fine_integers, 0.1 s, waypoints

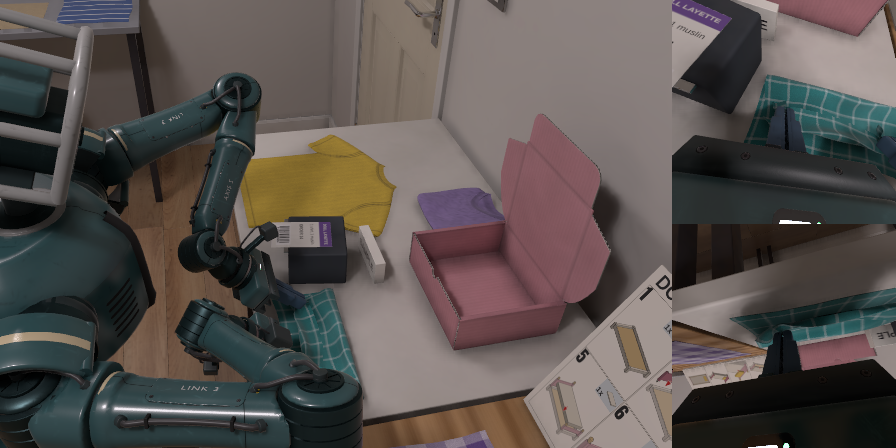R 386 -73 27, 75 -1 -66, 0 100 -1, 2. L 396 87 29, 74 0 -67, 0 -100 1, 2. Base. Camera 249 -710 830, 20 76 -61, 97 -23 3
38629,-7277,2662,-17,22973,-116,155,39601,8656,2862,28674,98,12726,170,0,0,0

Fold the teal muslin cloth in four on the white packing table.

37931,-7228,2462,-30,22980,-124,0,39003,8696,2662,28651,-36,12713,0,29,-28,-1
